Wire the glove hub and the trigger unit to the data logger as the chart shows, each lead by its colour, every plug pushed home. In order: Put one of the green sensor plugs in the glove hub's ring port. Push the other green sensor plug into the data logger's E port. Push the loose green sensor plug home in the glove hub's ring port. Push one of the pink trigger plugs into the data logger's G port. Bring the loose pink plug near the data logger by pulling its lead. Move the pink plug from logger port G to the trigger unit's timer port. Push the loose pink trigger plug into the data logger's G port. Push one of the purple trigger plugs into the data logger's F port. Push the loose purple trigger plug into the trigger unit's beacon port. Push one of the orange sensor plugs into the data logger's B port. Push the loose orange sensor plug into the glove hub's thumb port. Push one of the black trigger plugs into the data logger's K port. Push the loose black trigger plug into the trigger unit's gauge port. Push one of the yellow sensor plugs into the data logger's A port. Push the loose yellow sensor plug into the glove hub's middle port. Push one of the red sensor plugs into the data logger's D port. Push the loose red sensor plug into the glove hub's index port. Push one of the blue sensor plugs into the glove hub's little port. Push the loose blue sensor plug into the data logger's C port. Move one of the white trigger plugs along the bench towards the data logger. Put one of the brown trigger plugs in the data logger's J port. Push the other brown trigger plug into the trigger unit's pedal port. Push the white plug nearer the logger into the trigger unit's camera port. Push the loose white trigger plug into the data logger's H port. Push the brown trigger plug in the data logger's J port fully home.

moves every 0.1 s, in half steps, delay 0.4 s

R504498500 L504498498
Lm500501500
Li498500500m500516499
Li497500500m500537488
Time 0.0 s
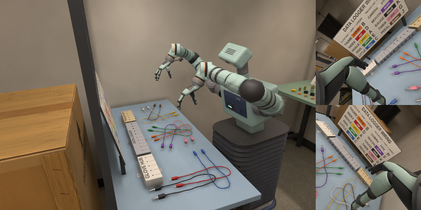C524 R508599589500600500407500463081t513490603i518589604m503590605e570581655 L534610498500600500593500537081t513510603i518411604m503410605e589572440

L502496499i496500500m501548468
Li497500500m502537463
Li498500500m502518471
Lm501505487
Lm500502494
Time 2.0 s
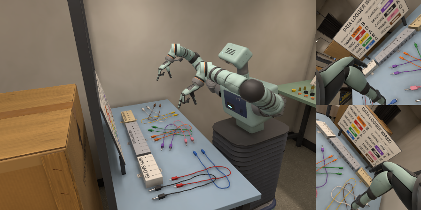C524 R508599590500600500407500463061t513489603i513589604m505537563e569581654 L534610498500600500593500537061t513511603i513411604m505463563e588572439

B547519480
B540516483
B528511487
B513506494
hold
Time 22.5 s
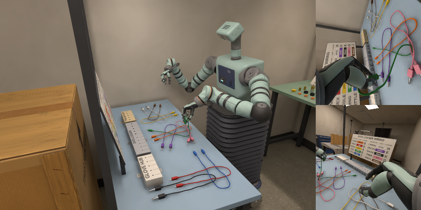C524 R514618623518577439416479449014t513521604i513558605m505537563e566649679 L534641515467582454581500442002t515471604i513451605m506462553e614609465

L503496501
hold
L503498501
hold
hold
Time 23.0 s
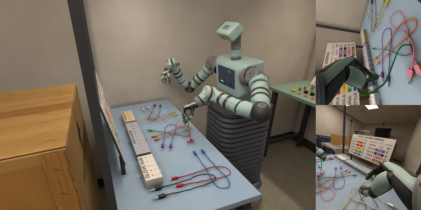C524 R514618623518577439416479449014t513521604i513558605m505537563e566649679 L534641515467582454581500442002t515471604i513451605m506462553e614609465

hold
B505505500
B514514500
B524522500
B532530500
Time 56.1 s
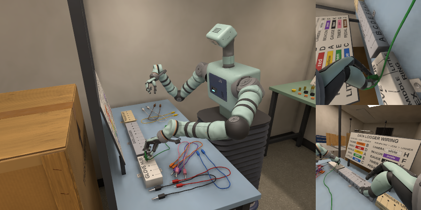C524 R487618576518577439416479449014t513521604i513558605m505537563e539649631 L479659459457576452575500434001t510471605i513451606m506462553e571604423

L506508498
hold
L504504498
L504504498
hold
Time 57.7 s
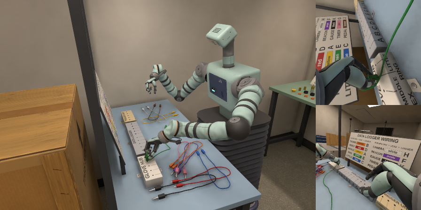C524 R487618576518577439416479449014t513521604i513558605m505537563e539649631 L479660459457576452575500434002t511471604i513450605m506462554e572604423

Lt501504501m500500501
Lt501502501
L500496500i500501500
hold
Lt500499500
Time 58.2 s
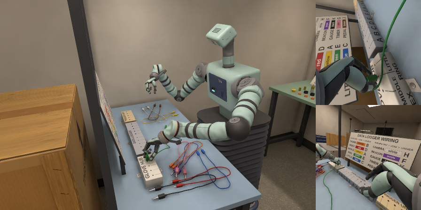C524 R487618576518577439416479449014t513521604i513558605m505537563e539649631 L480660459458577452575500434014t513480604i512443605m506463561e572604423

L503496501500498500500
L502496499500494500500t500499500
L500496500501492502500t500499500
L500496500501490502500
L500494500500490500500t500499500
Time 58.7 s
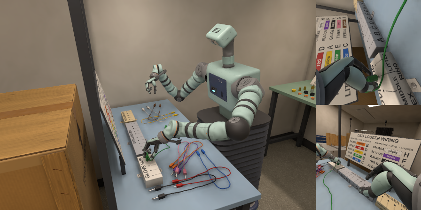C524 R487618576518577439416479449014t513521604i513558605m505537563e539649631 L479660459458577451576500435013t513479605i512444605m506463562e571604423

L502494499500492500500
L502496499500494500500
hold
hold
Lt500497500i500503500
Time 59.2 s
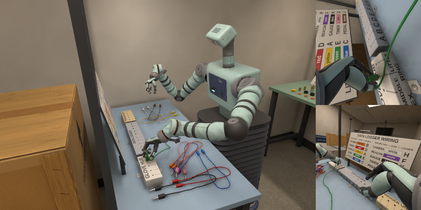C524 R487618576518577439416479449014t513521604i513558605m505537563e539649631 L479659459462577448581500441012t513478605i512444605m506463562e570606424

Lt500495500i501505500
Lt500495500
Lt500495500i501505500
Lt500495500i500505500
Lt500495500i500505500
Lt500496499i500504499
Lt501486495i502514495m500500499
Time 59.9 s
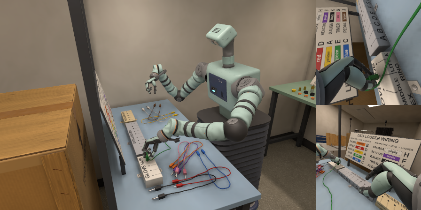C524 R487618576518577439416479449014t513521604i513558605m505537563e539649631 L479659459463577448582500442005t513473605i513448605m506463562e570606424

Lt502477491i504522490m500500497
Lt503475489i505524488
Li505524489m500500497
Lm500500497
hold
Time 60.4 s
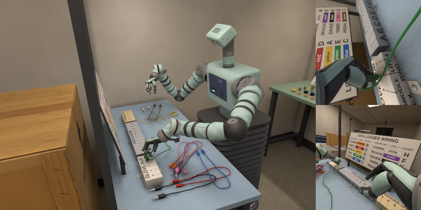C524 R487618576518577439416479449014t513521604i513558605m505537563e539649631 L479659459463577448582500442001t512471605i513451606m506463562e570606424

Lm500500497
hold
hold
L504502498t504471485i506530483m500500498
L504506498t504469484i507531482m500500498
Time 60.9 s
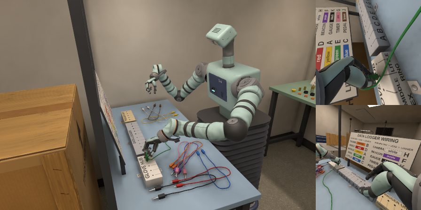C524 R487618576518577439416479449014t513521604i513558605m505537563e539649631 L479659459463577448582500442000t512469604i513451606m506463556e570606424

L505512496i507532482
L505518496m500499498
L505520496
L504520494
hold
Lt509471485
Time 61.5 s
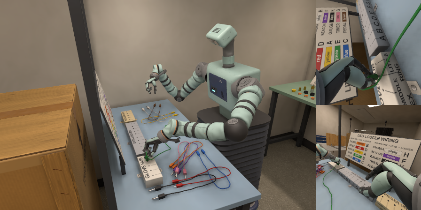C524 R487618576518577439416479449014t513521604i513558605m505537563e539649631 L479660459462576448581501442000t511469604i513451606m506463554e571607424

hold
hold
L502508495
L502506495
L503500497
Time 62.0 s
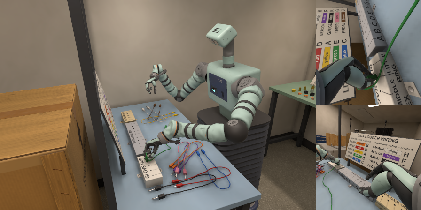C524 R487618576518577439416479449014t513521604i513558605m505537563e539649631 L479662459462576448581501442000t509468604i513451606m506462553e571608424

L502494499
L502494499
L502492499
hold
hold
hold
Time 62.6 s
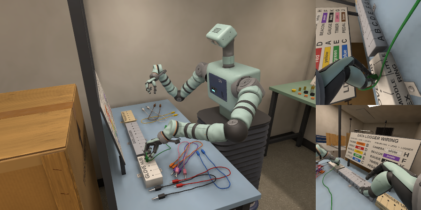C524 R487619576518577439416479449014t513521604i513558605m505537563e538649631 L479661459462577448581500442000t511469604i513451606m506462553e570607424

hold
hold
hold
hold
hold
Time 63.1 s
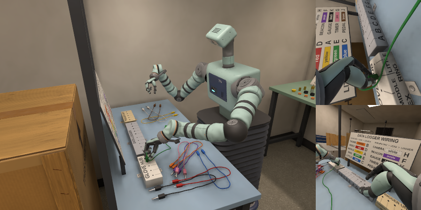C524 R487618576518577439416479449014t513521604i513558605m505537563e539649632 L479661459463577448582500442000t513469604i513451606m506462553e570607424

hold
L503492503
hold
L503492501
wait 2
L503492503
L503490503
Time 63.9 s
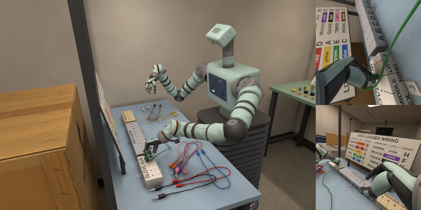C524 R487618576518577439416479449014t513521604i513558605m505537563e539649632 L479661459463577448582500442000t513469604i513451606m506462553e570607424

hold
L503490503
L503490503
hold
hold
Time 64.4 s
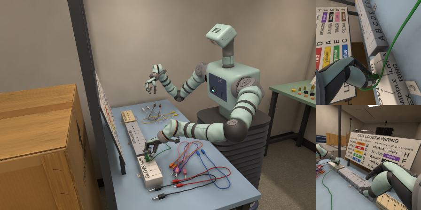C524 R487618576518577439416479449014t513521604i513558605m505537563e539649632 L479661459463577448582500442000t514469605i513452606m506462553e570607424

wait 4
L503488503
L503482503
L503476503t503469484i507532481
L503472503
L503480501
L502488499
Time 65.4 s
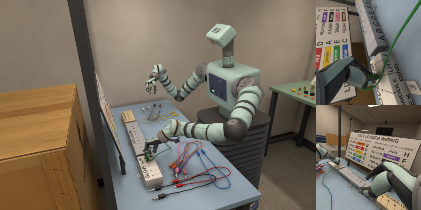C524 R487618576518577439416479449014t513521604i513558605m505537563e539649632 L479660459463577448582500442000t514469605i513452606m506462553e570606424

hold
hold
hold
hold
hold
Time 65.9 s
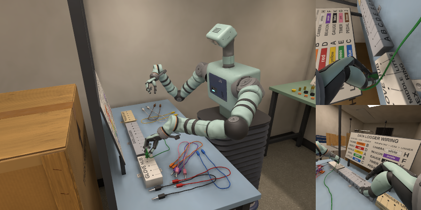C524 R487618576518577439416479449014t513521604i513558605m505537563e539649631 L479655459463577448582500442000t513469604i513452606m506462553e570604423

hold
L502496499
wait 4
L503498501
hold
L502498499
Lt503470484
hold
hold
L503498501
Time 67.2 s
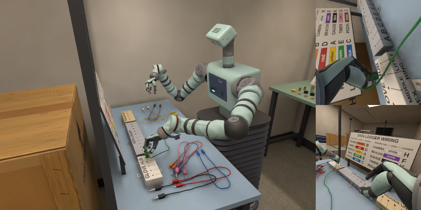C524 R487618576518577439416479449014t513521604i513558605m505537563e539649631 L479655459463577448582500442000t513469604i513452606m506462553e570604423

L504500500497500499500
L504502500
L504504500
L502504499498500501500t506468484
L497504499
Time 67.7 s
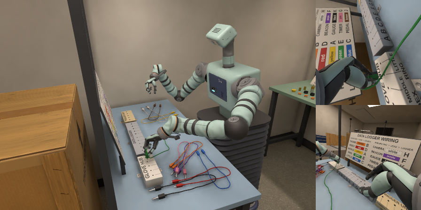C524 R487618576518577439416479449014t513521604i513558605m505537563e539649631 L480656459463576447582499442000t511469604i513452606m506462553e570604423

L497504499
L497504499
L500504500
L504504500
hold
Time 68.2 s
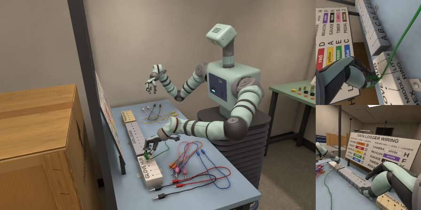C524 R487618576518577439416479449014t513521604i513558605m505537563e539649631 L479658459463576446582499442000t507468604i514452606m506462553e570605424

hold
Lt518473487i505523485
Lt519481491i503512492
hold
Lt517486494i502507495
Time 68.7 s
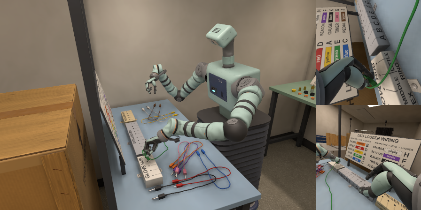C524 R487618576518577439416479449014t513521604i513558605m505537563e539649631 L479659459463576446582499442000t497458598i516469599m506462552e570606424

Lt509491496i500500501
Lt507496499i499495504
Lt506496499
hold
hold
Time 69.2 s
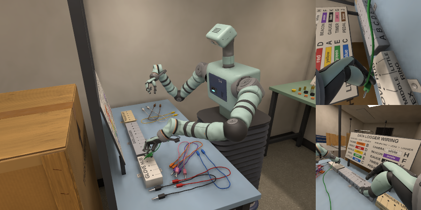C524 R487618576518577439416479449014t513521604i513558605m505537563e539649631 L479659459463576446582499442000t509448595i519480592m506460553e570606424

Lt505501501i498491506
L503496501t505506504i497486509
L507488501
L512480504m500502500
L521470509502500499500t505506504
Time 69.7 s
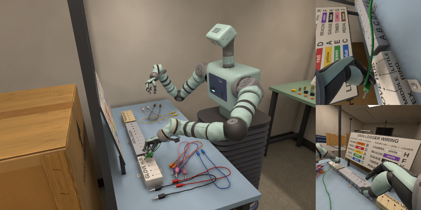C524 R487618576518577439416479449014t513521604i513558605m505537563e539649631 L479659459463576446582499442000t509448596i519480592m506460553e570606424

L529466518503500497500
L533474534508500494500t505505503i497487509e498478496
L536484550515500489500t506502501i498490507e494484500
L539492562519500488500t506499500i498492506
L537500569523500486500t506497499i499495504
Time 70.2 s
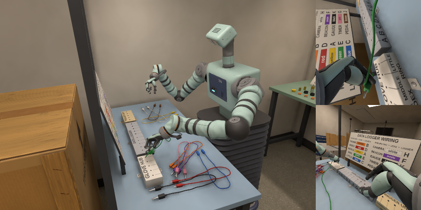C524 R487618576518577439416479449014t513521604i513558605m505537563e539649631 L483654461464577447581499442000t508449596i519479592m505460553e572603422

L534508568522500485500t507496498i502498502
L529514566522500485500t507493496i501500500
L521524561521500487500
L513532557521502487500
L507536553520502485500
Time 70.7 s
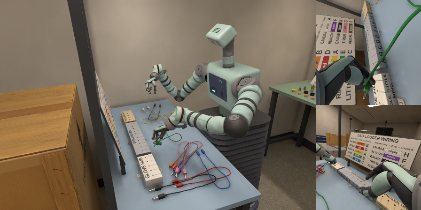C524 R487618576518577439416479449014t513521604i513558605m505537563e539649631 L493654478473588462581500442000t508448595i518479593m505460553e569602424

L506538547519500488500
L506536534514500492500
L504534524510500494500i499498502
L503530512507500495500
L503526501506500498500
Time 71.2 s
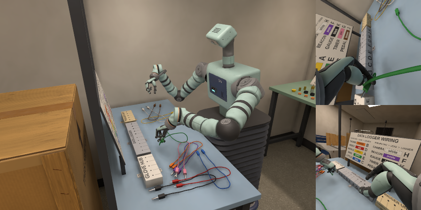C524 R487618576518577439416479449014t513521604i513558605m505537563e539649631 L497663495485597480581500442000t509448595i519480591m505460553e564610430

L502518499
L502510499
L502502499500500500500
hold
hold
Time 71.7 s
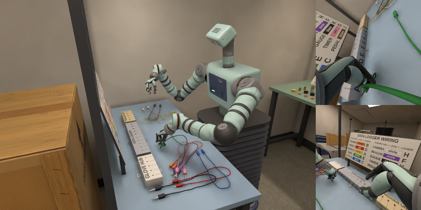C524 R487618576518577439416479449014t513521604i513558605m505537563e539649631 L497672498489598486581501442000t509448595i518480592m505460553e564616432

hold
Lt504494496i500497502m500501500
Lt502504502i498485508m500502502
Lt502524508i495472512m500503505
Lt501534510i495462514m500505507
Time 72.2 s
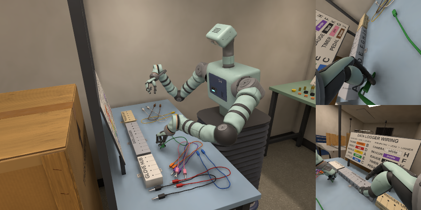C524 R487618576518577439416479449014t513521604i513558605m505537563e539649631 L497673498489598486581500442000t509448595i518480592m505460553e564616432

Lt502539510i494454514
Lt506546511i494450511
Lt508542507i496459505m500502504
Lt505512501i499492500m500499503
Lt502498500i500506500
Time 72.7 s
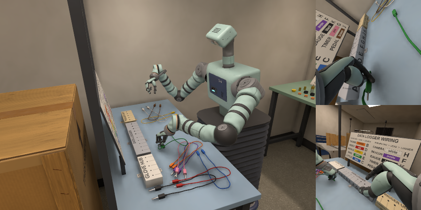C524 R487618576518577439416479449014t513521604i513558605m505537563e539649631 L497673498489598486581500442000t504456597i516463600m505462557e564616432

Lt501492500i501510501
Li501506500
hold
hold
hold
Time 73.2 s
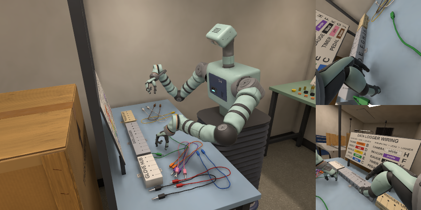C524 R487618576518577439416479449014t513521604i513558605m505537563e539649631 L497673498489598486581500442027t513488605i512433605m505463562e564616432

hold
hold
hold
hold
hold
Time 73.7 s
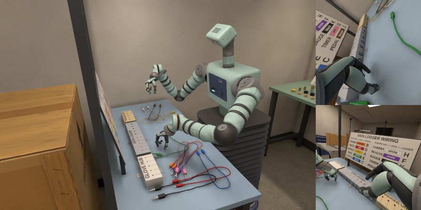C524 R487618576518577439416479449014t513521604i513558605m505537563e539649631 L497673498489598486581500442023t513485605i513436605m505463563e564616432

hold
hold
hold
hold
hold
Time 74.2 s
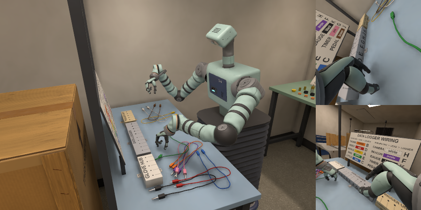C524 R487618576518577439416479449014t513521604i513558605m505537563e539649631 L497673498489598486581500442023t513485605i513436605m505463563e564616432

hold
hold
hold
hold
L502486506504498498500t500497500i500504500
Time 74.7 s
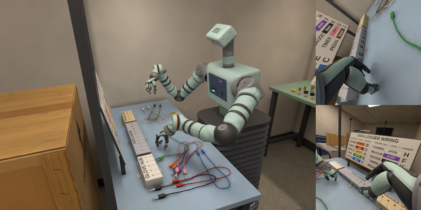C524 R487618576518577439416479449014t513521604i513558605m505537563e539649631 L497673498489598486581500442023t513485605i513436605m505463563e564616432

L505470511507494495500t500495500i500505500
L507448521511490491500
L508430529515484489500t500496499i500503499
L509412537521480489500t501486497i502513497m500500498e477456503
L511404543527478487500t500496499i500504499m500500499
L513420547531474485500t501486497i502513497m500500498
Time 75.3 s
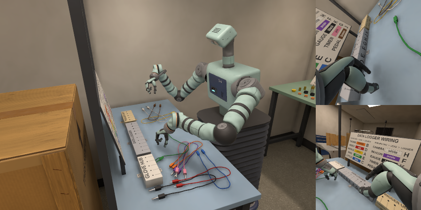C524 R487618576518577439416479449014t513521604i513558605m505537563e539649631 L498667501494599491584500445017t513482605i513440605m505463563e563613432

L513446549535472486500t499506502i498494502m500500501
L514482550540468486500i499494502
L515512552543466489500t499509502
L516530554546464492500
L518542555548464495500
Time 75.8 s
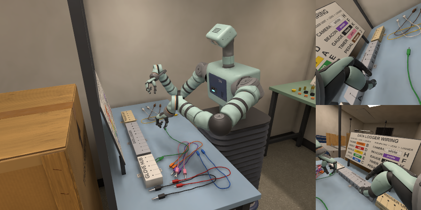C524 R487618576518577439416479449014t513521604i513558605m505537563e539649631 L501646514505598517594501466001t514470603i514451603m505463561e558605434

L521546556547464498500
L522546558544466501500
L518538555536472504500
L517530547528478506500
L514522533519484503500
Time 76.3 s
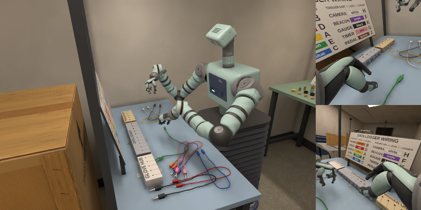C524 R487618576518577439416479449014t513521604i513558605m505537563e539649632 L505654530500581558600500501014t512479605i513442606m505463562e563627440

L508514520512490502500
L505506511505494502500
hold
hold
hold
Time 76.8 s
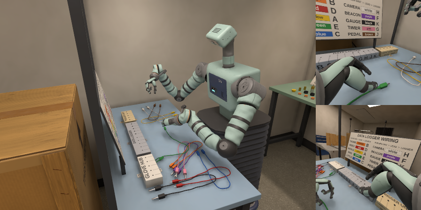C524 R487618576518577439416479449014t513521604i513558605m505537563e538649631 L508662542486565575598500519014t512479605i513442606m505463562e575648451

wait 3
L500504506
L500512515500502500500
L496522528
L494530537498500501500
L495532535498500501500
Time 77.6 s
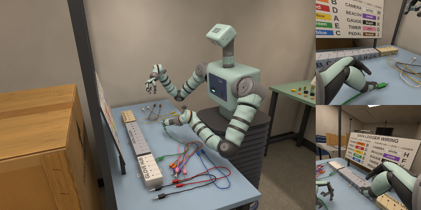C524 R487618576518577439416479449014t513521604i513558605m505537563e538649631 L508663544484565575598500520014t512479605i513442606m505463562e575649453

L496530528
L500526515e497502514
L502520504e497498503
L502514499e501500502
L502508499e501502502
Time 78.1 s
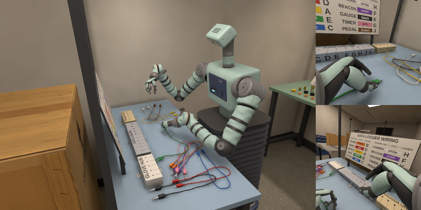C524 R487618576518577439416479449014t513521604i513558605m505537563e538649631 L506671552485565574598500519014t512479605i513442606m505463562e575653462

L502502499e501502502
hold
hold
Lt500495500i500503500
Lt500493500i500506500
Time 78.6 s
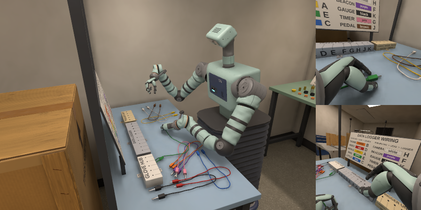C524 R487618576518577439416479449014t513521604i513558605m505537563e539649631 L505675553485565574598500519014t513479605i513442606m505463562e575653462

hold
Lt499494500i500506500
Lt499494500i500506500
Lt499495500i500506500
Lt500496498i501505498
Lt500488495i502513495m500500498
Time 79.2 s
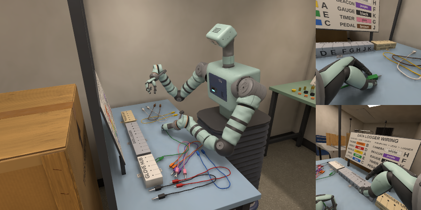C524 R487618576518577439416479449014t513521604i513558605m505537563e539649631 L506675553485565574598500519005t514473605i513448606m505463562e575653462

L502496499t501486494i503514494m500500497
L502490499t501488496i502510496
L504480498m500500497
L504466498t501490497m500500497
L501454497497502499500
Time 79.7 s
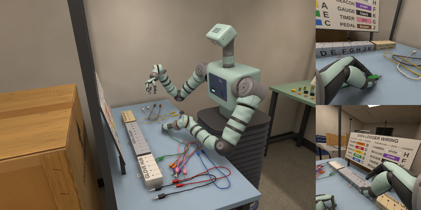C524 R487618576518577439416479449014t513521604i513558605m505537563e539649631 L505675553485565574598500520001t513471604i513451605m505463561e575653462

L494450492491506499500
L486448486484512498500m500500497
L477450477472522496500
L469452467462532496500t501487496i501512496e414396464
L465452462457534500500t502485495i502514495m500500498e418384469
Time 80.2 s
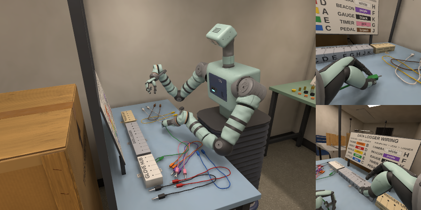C524 R487618576518577439416479449014t513521604i513558605m505537563e539649631 L505666552487568572598501518001t513471604i514451605m505463557e571650461

L465452462456536503500t502482493i503516493e431388481
L466458464454536504500t502481492i503519492m500499498e446402494
L468468465454536508500t502479491i503521490e458418504
L472478468455536512500t502478490i501522489
L474488469456536514500t505479491
